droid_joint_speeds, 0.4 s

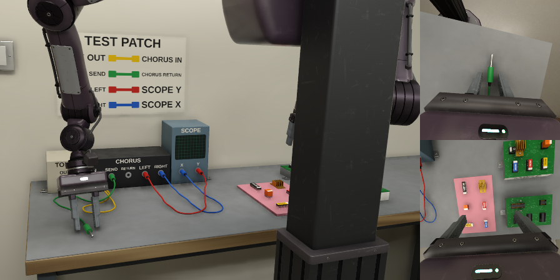R joints -23 -9 14 123 -19 -85 2, 371 -258 182, 24 0 -97, 0 -100 0, 110. L joints 62 48 -122 68 -52 12 -58, 306 386 16, -37 -5 -93, -14 99 0, 35. Torso joints 930. Base. Camera -706 473 440, 91 -36 -21, -36 -93 4

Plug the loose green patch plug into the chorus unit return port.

[0.00, 0.00, 0.00, 0.00, 0.00, 0.00, 0.00, 0.00, 0.00, 0.00, 0.00, 0.00, 0.00, 0.00, 0.00, 1.00, 0.000, 0.000, 0.000, 0.000]
